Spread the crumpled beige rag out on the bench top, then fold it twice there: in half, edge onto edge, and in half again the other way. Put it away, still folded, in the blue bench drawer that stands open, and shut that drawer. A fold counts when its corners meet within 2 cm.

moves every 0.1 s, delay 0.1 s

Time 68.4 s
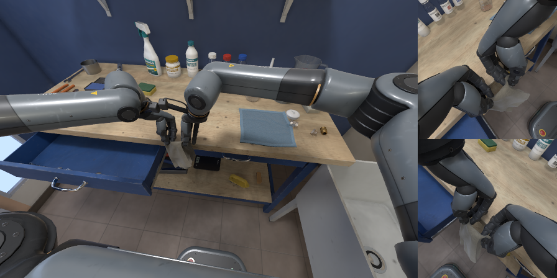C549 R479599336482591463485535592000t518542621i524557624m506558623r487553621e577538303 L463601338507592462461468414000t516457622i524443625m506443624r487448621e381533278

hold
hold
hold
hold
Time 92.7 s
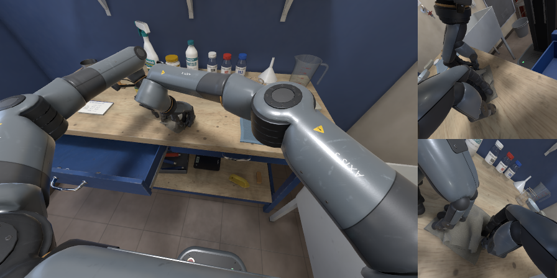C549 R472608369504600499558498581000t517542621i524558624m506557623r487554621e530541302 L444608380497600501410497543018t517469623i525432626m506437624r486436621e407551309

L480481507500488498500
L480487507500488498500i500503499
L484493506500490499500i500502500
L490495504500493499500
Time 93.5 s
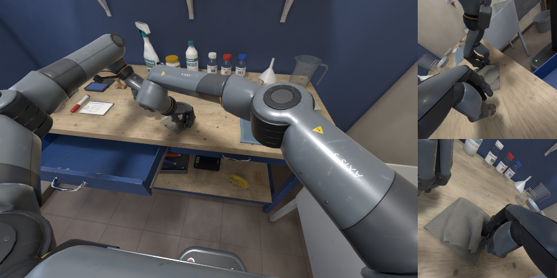C549 R472609370504600500558498581000t517542621i524558624m506557623r487554621e530542303 L434600384500600500402500522016t517469623i525437625m506437624r486436621e403548307

L505500498499501496500t500498500i500502500m500502500r500502500
R501500500501500501500 L511501495498502492500t500497499m500501500r500505500
R501499499501501502500 L517502493497502488500t500499500m500501500r500501500
R501499498501501502500 L521502491496502485500t500496500i500505500m500504500r500505500
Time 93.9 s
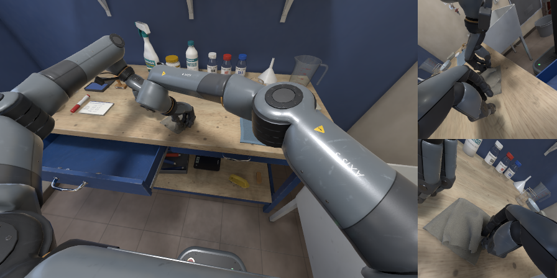C549 R473609370503600500559498581000t517542621i524558624m506557623r487554621e531542303 L437600383508600499403508524013t517467623i525439625m506438624r486439621e403549307

R501500498502501502500 L523504490495503484500r500504500
R501500499502501502500 L523505489495503484500i500505500m500504500
R501500499501501502500 L523507489496503485500t500496500i500505500m500505500r500505500
R501501498500501503500 L522509489496503486500t500496500i500505500r500505500e503511500
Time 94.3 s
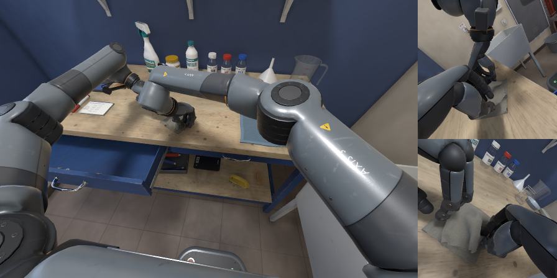C549 R473609369500600503560498580000t517542621i524558624m506557623r487554621e533541304 L447602379531595491409532526005t517464623i524443625m506442624r487443621e404554307

R501502498500501503500 L519509491496502489500t500496500i500505500m500505500
L516508493497501492500t500496500m500505500r500503500
R501501500500500501500 L510505496498501495500t500499500m500501500
R500500500 Lt500495498i500504498m500501499
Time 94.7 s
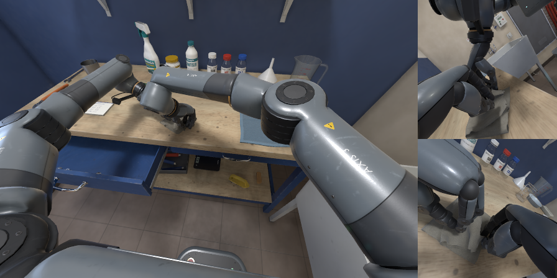C549 R473609369496600503561500579000t517542621i524558624m506557623r487554621e535541304 L456605375544589486415546527000t517460624i524448625m506448625r487448621e405559307

Lt501490497i499507498m500502499
Lt502486496i499508497m500503499
Lt501495499i500504499m500501500
Lt501498499i500503498
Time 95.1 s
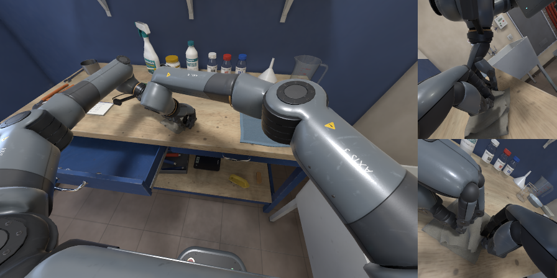C549 R473609369496600503561500579000t517542621i524558624m506557623r487554621e535541304 L456605375545588485416547527000t516458623i524449625m506449624r487448621e406560307

R500500499 Lt501498499i500503499
R500500498 Li500502499
hold
hold
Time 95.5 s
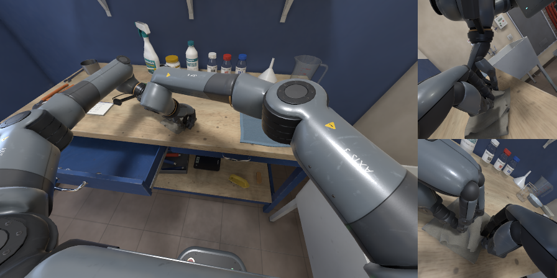C549 R473610368496600503561500579000t517542621i524558624m506557623r487554621e535541304 L456605375545588485416547527000t516459623i524448625m506448624r487448621e406559307

hold
R500501500
R500504500
R500506500
R500506500
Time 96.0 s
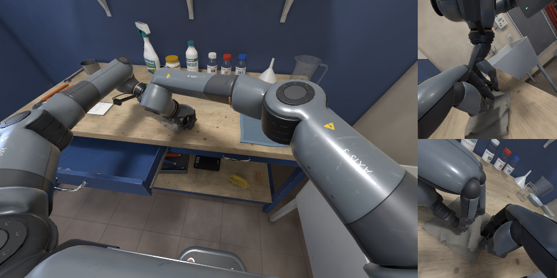C549 R473611368496600503561500579000t517542621i524558624m506557623r487554621e535541304 L456605375545588485416547527000t516459623i524448625m506448624r487448621e406559307

R500506500
hold
hold
hold
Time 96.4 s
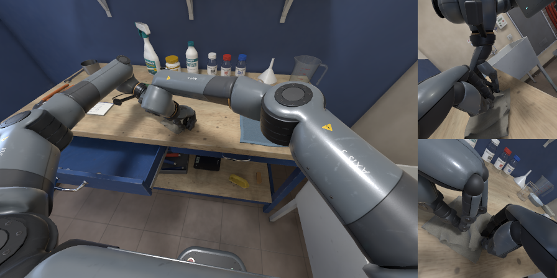C549 R473612369496600503561500579000t517542621i524557624m506557623r487554621e535542305 L456605375545588486416547527000t516459623i524448625m506448624r487448621e406560308

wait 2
L500501500
L500504500
L500506501
L500507501
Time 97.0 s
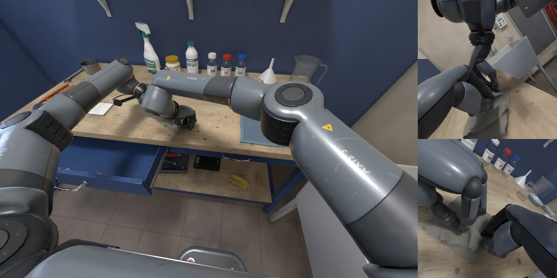C549 R473611369496600504561500579000t517542621i524557624m506557623r487554621e535542305 L456607375545588486416547527000t516459623i524448625m506448624r487448621e406560308

L499506501
L499506501
L500505501
L500504501
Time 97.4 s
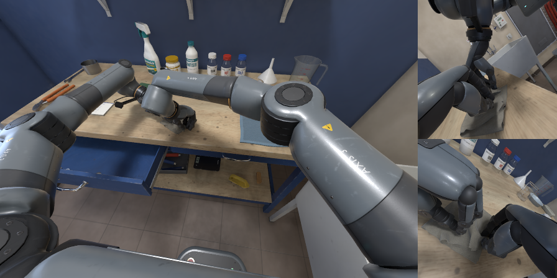C549 R473611369496600504561500579000t517542621i524557624m506557623r487554621e535542305 L456609375545588486416547527000t516459623i524448625m506448624r487448621e406561308

L498502501
L494502502
L490502503
L490502504
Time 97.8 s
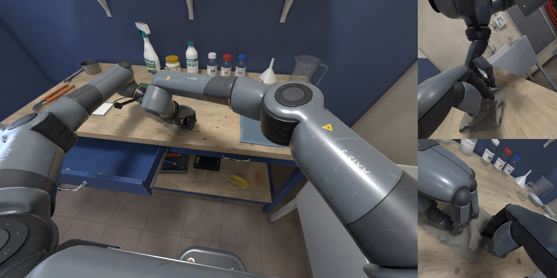C549 R473611369496600504561500579000t517542621i524557624m506557623r487554621e535542305 L453610376545588486416547527000t516459623i524448625m506448624r487448621e407561308

L490501504t501494499i499506499m500501500r500504500
L490501504t502490497i499509497m500503499
L489502504t502487496i499510497
L489502504
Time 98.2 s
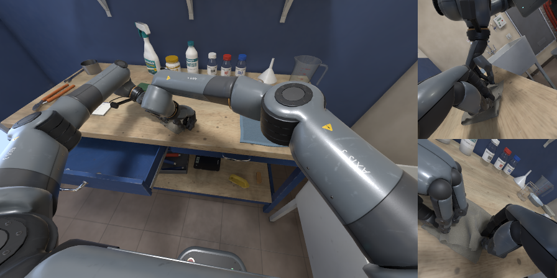C549 R473611369496600503561500579000t517542621i524557624m506557623r487554621e535542305 L450610377545588486416547527000t516458623i524449625m506449624r487452621e409561309

L492501503
Li499510496m500503498
hold
hold
Lm500503499
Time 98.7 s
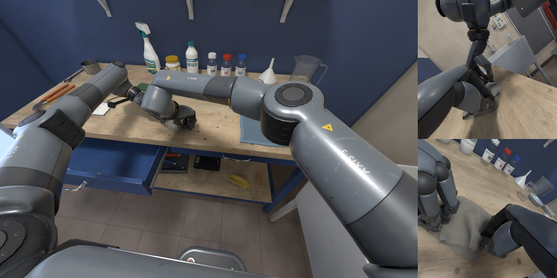C549 R473611369496600503561500579000t517542621i524557624m506557623r487554621e535542305 L447611377545588486416547527000t516458623i524449625m506449624r487452621e411561311

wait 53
L505493499
L512487497
L518491495
R500504500 L521501494
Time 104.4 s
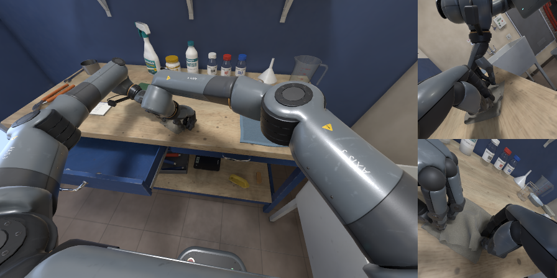C549 R473611369496600503561500579000t517542621i524557624m506557623r487554621e535542304 L449608377545588486416547527000t516458623i524449625m506449624r487452621e408560309

L516509496
L508512499t502495498i500503498m500501499r500496500
L502509500t501499499i500500499m500500501
Lm500501500
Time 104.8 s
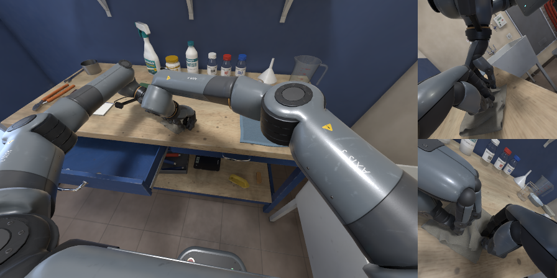C549 R473611369496600503561500579000t517542621i524557624m506557623r487554621e535542305 L456610375544588485416547527000t516458623i524449625m506449624r487452621e407562308

Lt501495498i500506498r500503500
Lt502490496i499509497m500503498
Lt502487496i499511497m500503498
Lm500503498
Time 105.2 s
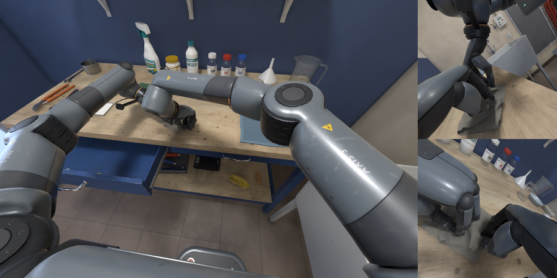C549 R473611369496600503561500579000t517542621i524557624m506557623r487554621e535542305 L456611375545588486416547527000t516458623i524449625m506449625r487451621e407563308

L500501501
L500501502
hold
hold
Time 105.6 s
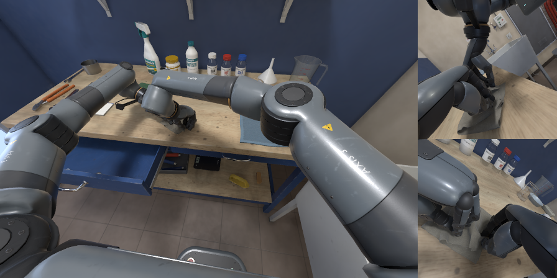C549 R473611369496600503561500579000t517542621i524557624m506557623r487554621e535542305 L456611375545588486416547527000t515458623i524450625m506449624r487453621e407563308

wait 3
L500502501
L500503501
L500503500
L500503500
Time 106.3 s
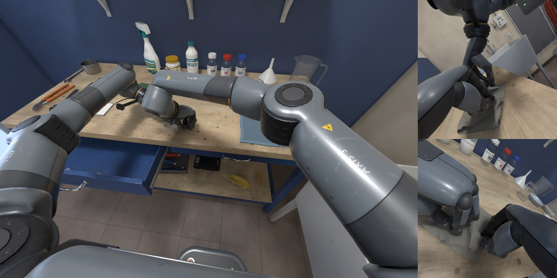C549 R473611369496600503561500579000t517542621i524557624m506557623r487554621e535542305 L456611375545588486416547527000t515458623i524450625m506449624r487453621e408563308

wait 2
L500503501500500500500
L498502501
L494502502
L491502504
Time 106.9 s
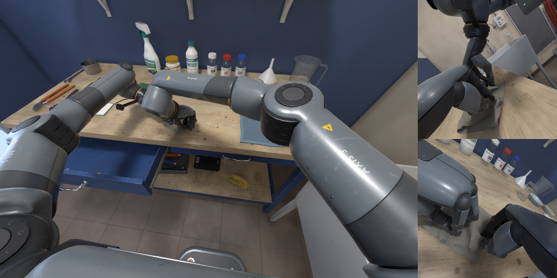C548 R473611369496600503561500579000t517542621i524557624m506557623r487554621e535542305 L455611375545588486416547527000t515457623i524450625m506449624r487453621e407563308

L489502504t503488496
L489502504
L489502504
L489502503
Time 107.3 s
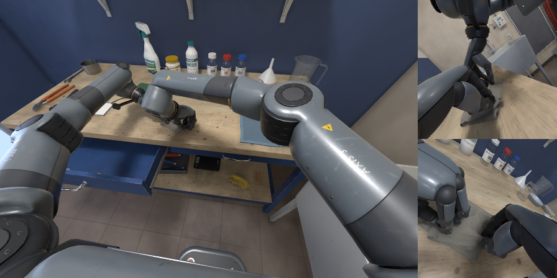C548 R473611369496600503561500579000t517542621i524557624m506557623r487554621e535542305 L451611377545588486416547527000t515457623i524449625m506449624r487453621e409563309

L489502503
L490502503
hold
hold
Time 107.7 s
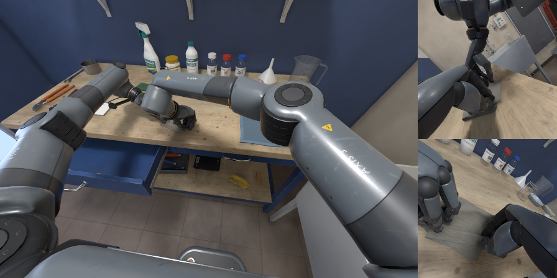C549 R473611369496600503561500579000t517542621i524557624m506557623r487554621e535542305 L447611378545588486416547527000t515456623i524449625m506448624r487453621e411562310

hold
R499499500
R498496501
R496497503
R494499504
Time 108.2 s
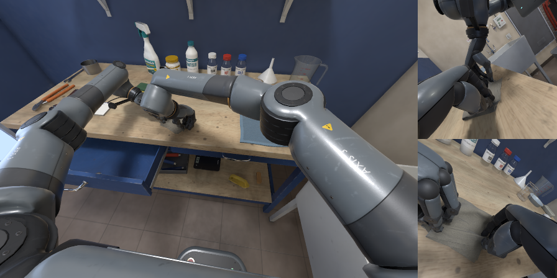C549 R472611369496600503561500579000t517542621i524558624m506557623r487554621e534542304 L447611377545588486416547527000t515456623i524449625m506448624r487453621e411562310

R495502503 L499502500
R498504501
R500504501
hold
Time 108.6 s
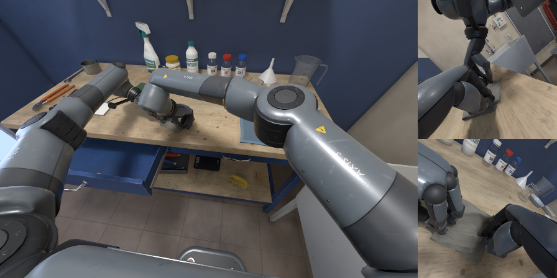C549 R471611370496600503561500579000t517542621i524557624m506557623r487554621e532543303 L447611378545588486416547527000t515456623i524449625m506448624r487453621e411562310

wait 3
R500503500
hold
R500503501
hold
hold
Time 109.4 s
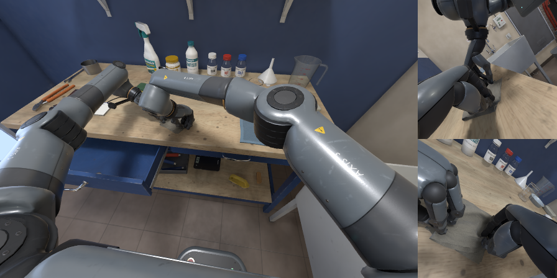C549 R471611370496600503561500579000t517542621i524557624m506557623r487554621e532543304 L447611378545588486416547527000t515456623i524449625m506448624r487453621e411562311

L499502501
R499504500 L498502502
L496502503
L495502503
R500504501500500500500 L494502503
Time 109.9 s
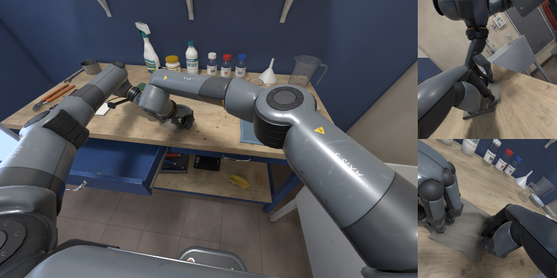C548 R470611370496600503561500579000t517542621i524557624m506557623r487554621e531543304 L446612378545588486416547527000t515456623i524449625m506448624r487453621e412562311

L495502503
L496502503
hold
hold
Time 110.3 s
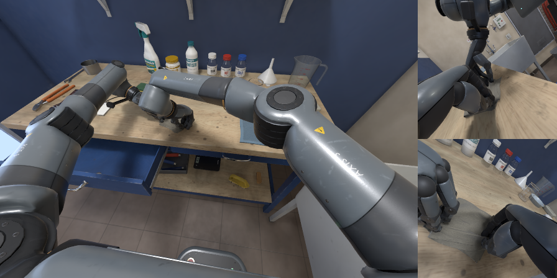C548 R470611370496600504561500579000t517542621i524557624m506557623r487554621e531543304 L444612379545588486416547527000t515456623i524449625m506448624r487453621e415561313

R500504500 L499502501
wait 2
R499504499t501502499i500498499m500501500r500503500
R498504498t500495501i500502500m500504501r499506500
R497504497t500486502i501509501m500509501r499509499
R496504496t500489502i500505501m500505501r499507500
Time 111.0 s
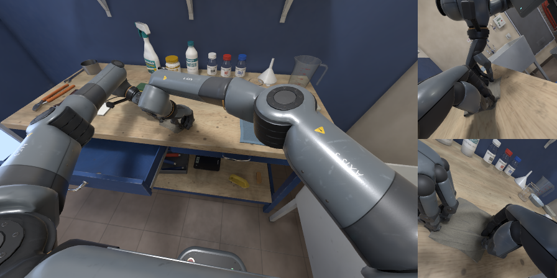C549 R470612370496600504561499579000t517541621i525558624m506558623r487556621e531543304 L444612379545588486416547527000t515456623i524449625m506448624r487453621e415561313

R496504496t500482503i501511501m500509501r499510500
R496504496t499481502i501512501m500509501r499509501
Rt499481502i501513501m500508501
Rt499483501i501510501m500505500r500503500
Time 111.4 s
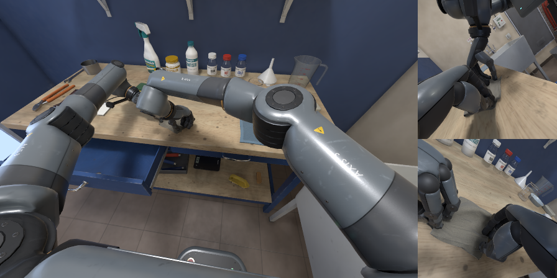C548 R469611368496600504561499579020t518531623i525566624m506567624r486567621e531543303 L444612379545588486416547527000t515456623i524449625m506448624r487453621e415561313

R499505499t499485501m500503500
Rm500502500
Rt499494501r500498500
Rt499505500i500498500m500498500r500496500
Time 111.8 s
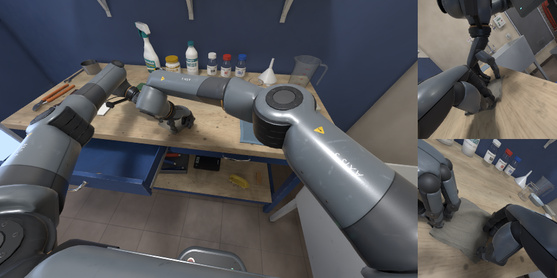C549 R469611368496600504561500579034t518522623i526573625m506572624r485570621e531543303 L444612379545588486416547527000t515456623i524449625m506448624r487453621e415561313

R499504499t500512498i500494499m500496499 L499501501
R499496499t500513498i499493499r500498500 L499493501
R502487500t500511498m500497499 L500485500500500501500
R509479499i500496499m500498500r500499500 L499480499502500505500
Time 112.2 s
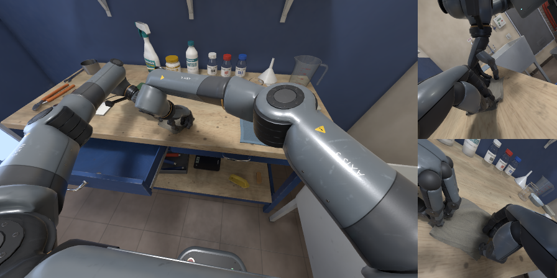C549 R469610368496600503561500579019t518532621i525568624m506569624r486567621e531542303 L444610379545588486416547527000t515457623i524449625m506448624r487453621e415561312

R516476497t499490502i500503501m500502501r500504500 L499480496503500508500m500504498
R518480497 L499483496503500509500
R514488498 L499490497502500506500
Lt502497499i500503499m500502500r500496500
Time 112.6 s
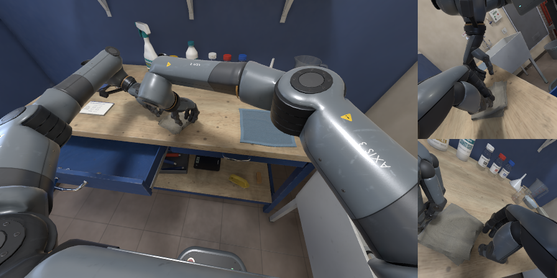C549 R475601367496600504561500579026t517526623i526569625m506570624r485570621e538536305 L443602378534593489411536529000t515457623i524449625m506449624r487453621e406557309

R500500501
L500500501500500500500t502498500i500502499m500501500
Lt501499500i500501499
Lt501499499
